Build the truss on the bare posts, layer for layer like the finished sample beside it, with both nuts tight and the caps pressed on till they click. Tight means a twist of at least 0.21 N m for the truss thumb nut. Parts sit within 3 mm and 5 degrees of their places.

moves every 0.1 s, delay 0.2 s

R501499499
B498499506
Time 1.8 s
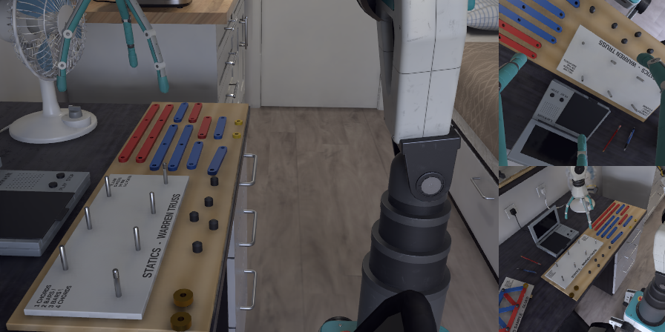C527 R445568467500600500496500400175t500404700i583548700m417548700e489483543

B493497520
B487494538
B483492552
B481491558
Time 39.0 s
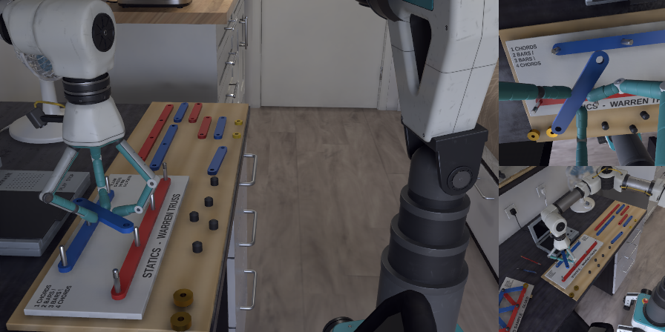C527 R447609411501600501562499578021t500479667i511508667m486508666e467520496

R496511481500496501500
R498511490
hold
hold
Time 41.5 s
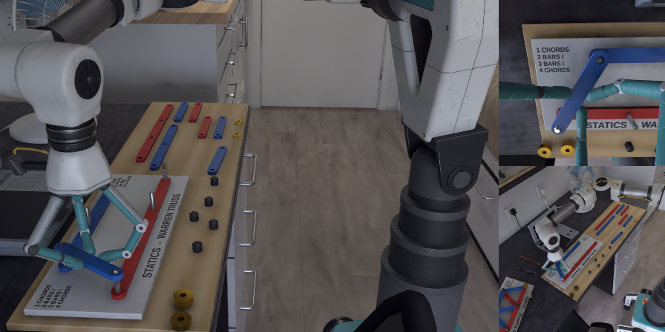C527 R445621400500600500556500583021t500479667i511508667m486508667e468528484

R501511500501500500500
R501509499
R501506499
hold
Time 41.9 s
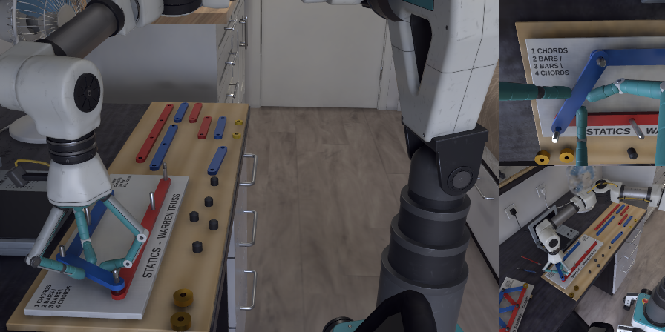C527 R445625400500600501556499583021t500479667i511508667m486508667e469531483

hold
hold
Rt500505498i500496499m500498499
Rt500502499i500499500m500499500
Rt500499500i501500500m499500500
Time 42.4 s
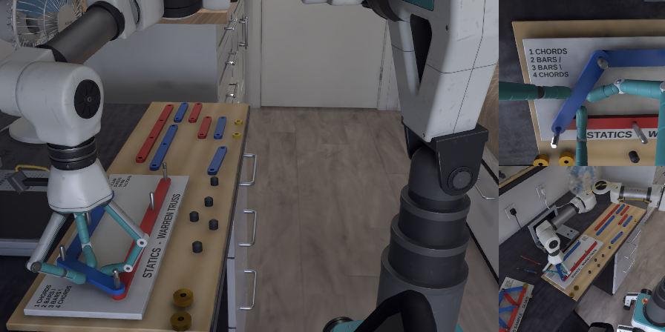C527 R445626400500600501556499583021t500479667i511508667m486508667e469532482

Rt500498500i501501500m498501500
Rt500498500i502501500
Rt500498500i502501500m498501500
R501498500
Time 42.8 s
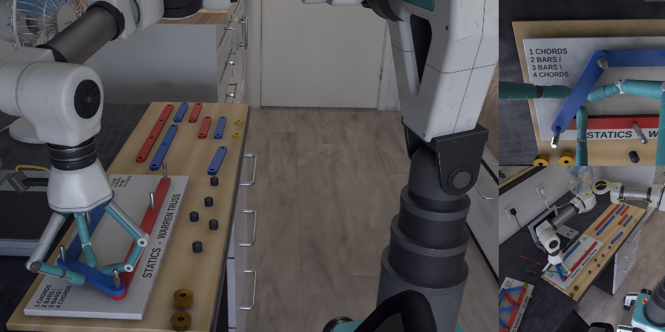C527 R445626400500600501556499583024t500477667i512509667m485509667e469532482

R501491500t500501500i505502500m497501500
R502482500i506502500
R503472503500501500500t500502500m498501500
R506467510500502500500
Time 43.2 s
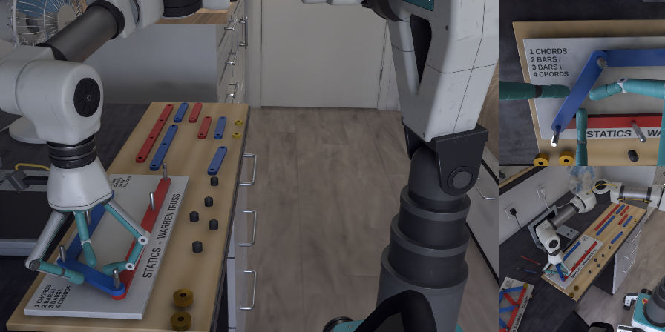C527 R445625400500600501556499583029t500476667i516510667m482510667e469531483

R512473527500508500500
R518482543500513500500e494482546
R524492557500518499500e496483561
R527496563500520499500
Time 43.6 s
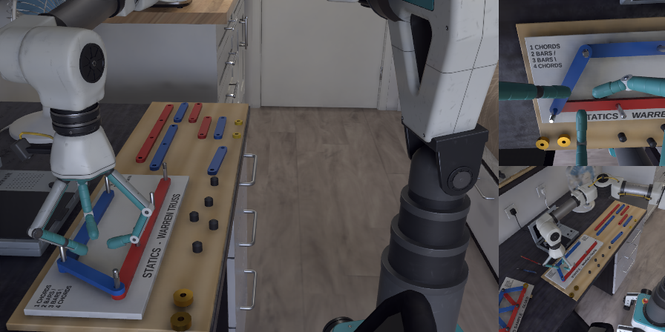C527 R447615405500600501560499580031t500478667i519511667m481511667e468525488

R529499566500521499500
R529499566500522500500
R528500567501522499500
R528499566501522499500
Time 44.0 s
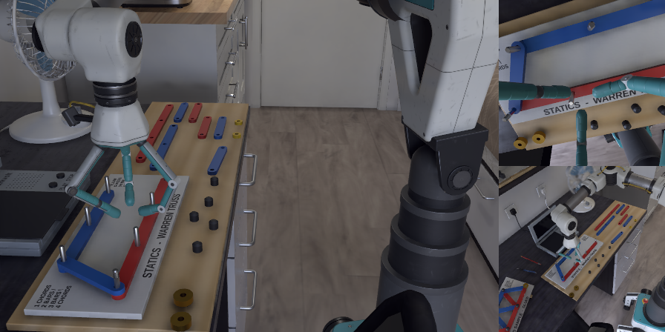C527 R455614426500600500577500564031t500478667i519511667m481511667e467519509

R529499566501521499500
R529499566501521500500e522494564
R528499566501521500500e526495563
R528499565501522499500
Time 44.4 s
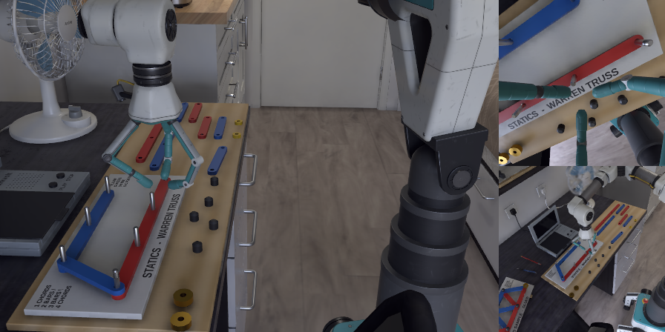C527 R464614449500600500590500543031t500478667i519511667m481511667e471517532

R528499565500522499500
R528499565500521499500
R528499564501520500500
R527501561501520500500e550508558
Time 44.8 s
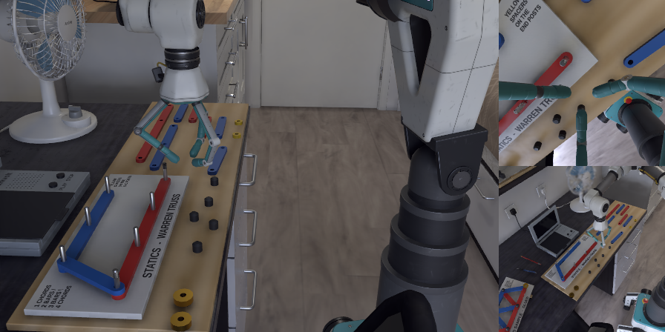C527 R473614472500600499598500518031t500478667i519511667m481511667e480516554

R524504555501518500500
R522509547501516500500
R517515537501513500500
R513519528501511499500
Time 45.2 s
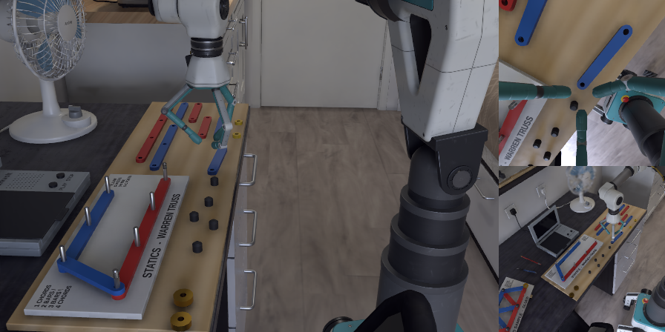C527 R481615493500600499600500496032t500478667i519511667m481511667e497519575

R508520517501507499500
R504518508501504500500
R502512502
R501506500
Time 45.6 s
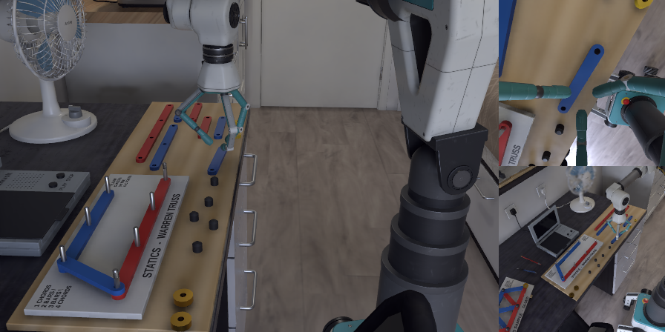C527 R485622502500600500599500484032t500478667i519511667m481511667e507524584

hold
hold
hold
R499504500500499500500
R498509502500498500500
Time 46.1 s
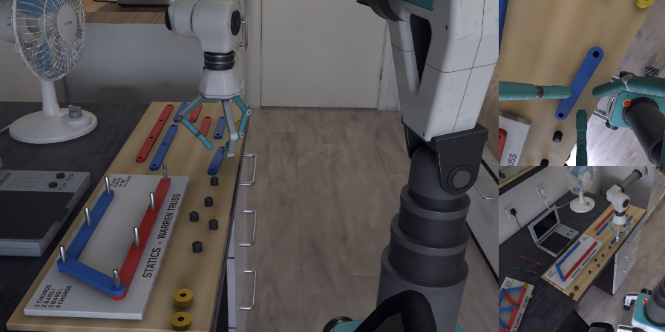C527 R485624503500600500599500483032t500478667i519511667m481511667e507525584

R498513502
R498513501
R500510499
R501508499
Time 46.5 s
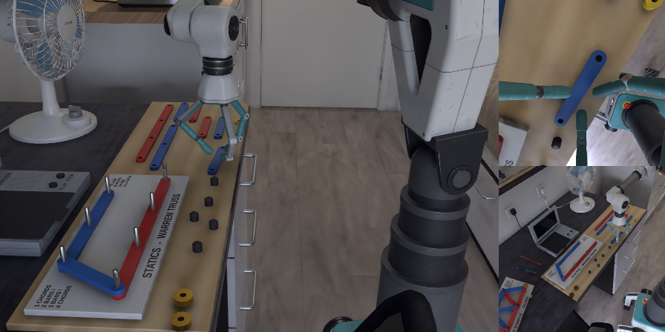C527 R484628503500600500599500485032t500478667i519511667m481511667e507526584

R501506499
R501505499
R501503499
Re501499500
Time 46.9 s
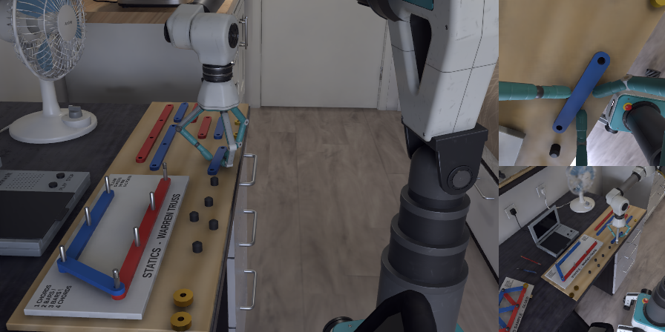C527 R484631503500600500599500485032t500478667i519511667m481511667e506527583

R501500499t500500501
hold
hold
hold
